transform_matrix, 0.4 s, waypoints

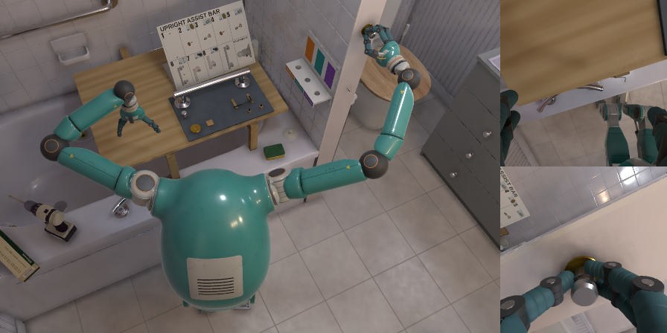R 520 -566 1324, 93 36 1, 13 -36 92, 13, tips 0 -18 145, 12 9 146, -12 17 146. L 398 292 973, 0 0 -100, 1 -100 0, 126, tips 0 75 145, 12 -74 147, -12 -74 147. Base. Camera -623 -63 2329, 52 -5 -85, -6 -100 2
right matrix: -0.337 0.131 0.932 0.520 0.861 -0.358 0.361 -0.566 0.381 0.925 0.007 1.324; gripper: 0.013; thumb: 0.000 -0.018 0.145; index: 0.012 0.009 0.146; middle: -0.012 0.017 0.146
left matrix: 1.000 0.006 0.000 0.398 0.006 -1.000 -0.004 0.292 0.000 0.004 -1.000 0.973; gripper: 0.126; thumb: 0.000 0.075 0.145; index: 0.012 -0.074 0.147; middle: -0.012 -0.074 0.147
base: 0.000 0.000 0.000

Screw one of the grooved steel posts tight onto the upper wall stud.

right matrix: -0.337 0.126 0.933 0.520 0.864 -0.353 0.359 -0.568 0.375 0.927 0.011 1.325; gripper: 0.022; thumb: 0.000 -0.022 0.145; index: 0.012 0.013 0.146; middle: -0.012 0.022 0.146
left matrix: 1.000 0.002 0.000 0.399 0.002 -1.000 -0.001 0.293 0.000 0.001 -1.000 0.972
